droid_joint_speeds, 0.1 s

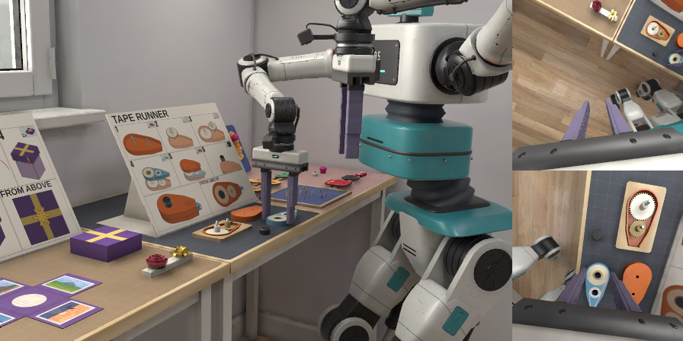R joints 83 29 -106 118 -105 76 47, 340 -87 17, 0 0 -100, 69 -72 0, 55. L joints -20 120 32 125 -61 81 -145, 340 299 247, 0 0 -100, -20 -98 0, 38. Torso joints 298. Base. Camera 800 1308 423, -27 -94 -19, -96 27 2

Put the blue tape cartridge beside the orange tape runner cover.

[0.00, 0.00, 0.01, 0.01, 0.01, 0.01, 0.00, 0.44, 0.00, 0.00, 0.00, 0.00, 0.00, 0.00, 0.00, 0.70, 0.000, 0.000, 0.000, 0.00]
